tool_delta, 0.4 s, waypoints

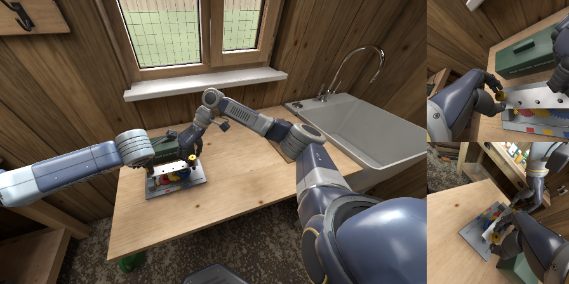R -83 451 387, 0 100 0, -83 0 -56, 29, tips 15 25 124, 23 69 125, 6 69 125, -10 40 66, -21 39 60. L -239 450 333, 1 100 1, 66 0 -75, 28, tips 15 -25 124, 24 -68 126, 6 -69 125, -10 -40 65, -21 -39 59. Base. Head -18 43. Camera 540, 0 69 72, 100 0 0

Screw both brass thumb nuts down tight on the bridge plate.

R501500501500500487478t502519495i499492498m500492498r500500497l500500497 L500501501499499487477t502476493i499513497m500512496r500500497l500500499 B500499500 E501500
